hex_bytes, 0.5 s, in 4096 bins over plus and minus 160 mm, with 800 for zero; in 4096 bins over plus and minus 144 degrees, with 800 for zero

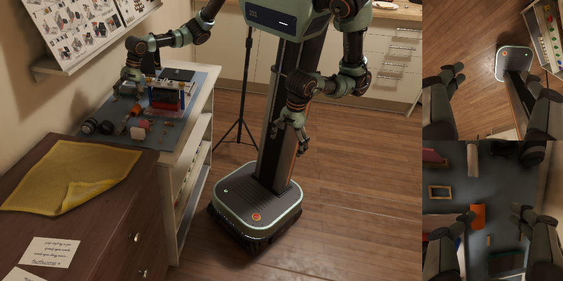R -351 699 1129, -25 94 -24, -97 -22 12, 58, tips 0 -38 145, 12 37 147, -12 37 147. L 281 662 802, 0 100 0, -66 0 75, 100, tips 0 60 146, 12 -58 147, -12 -58 147. Base. Camera 789, 2 63 77, 100 -2 0

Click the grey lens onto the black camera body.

AE2B4EA3078888E7F388F800800800800800800800800800800800800800800800342800800800800800800800800800800800800
